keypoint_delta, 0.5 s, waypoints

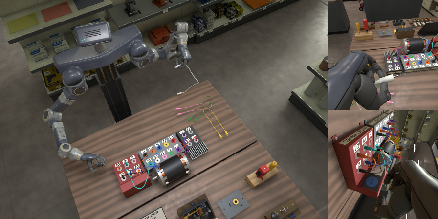R -456 1421 501, 48 51 -71, 83 0 56, 14, tips 17 26 106, 17 68 108, 7 44 74, -10 40 66, -21 39 59. L 25 1181 1074, -42 84 -35, -63 0 77, 1, tips 17 -34 106, 18 -56 108, 7 -45 63, -10 -43 56, -22 -42 51. Base. Camera 1587, -5 84 54, 100 5 0

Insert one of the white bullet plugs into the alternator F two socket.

R500500500496499497504499502i500500499m500500499r500500499l500500499 L499354501500498494494498501t501488494i503513492m500500500r500500500l500500500 B500500500
